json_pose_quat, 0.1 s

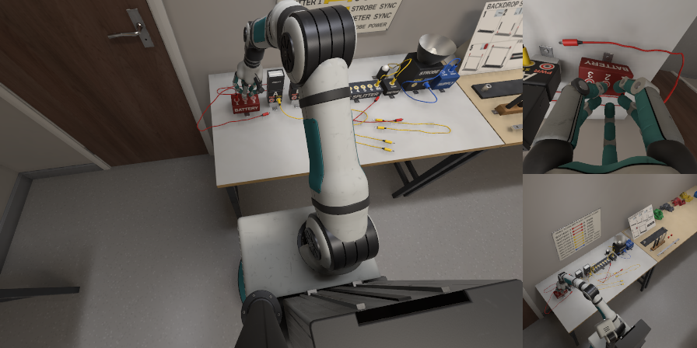R 719 120 885, 15 17 -97, 63 75 23, 26, tips 0 -20 147, 21 -7 147, 13 17 147, -13 17 147, -21 -7 147. Base. Camera 5 177 1539, 44 -7 -90, -17 -99 0
{"arm": {"position": [0.719, 0.120, 0.885], "rotation": [0.041, 0.340, 0.934, 0.107], "gripper": 0.026, "thumb": [0.000, -0.020, 0.147], "index": [0.021, -0.007, 0.147], "middle": [0.013, 0.017, 0.147], "ring": [-0.013, 0.017, 0.147], "little": [-0.021, -0.007, 0.147]}, "base": [0.000, 0.000, 0.000]}

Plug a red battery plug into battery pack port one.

{"arm": {"position": [0.702, 0.105, 0.860], "rotation": [0.061, 0.466, 0.877, 0.099], "gripper": 0.014, "thumb": [0.000, -0.014, 0.147], "index": [0.016, -0.006, 0.147], "middle": [0.009, 0.012, 0.147], "ring": [-0.009, 0.012, 0.147], "little": [-0.016, -0.005, 0.147]}}
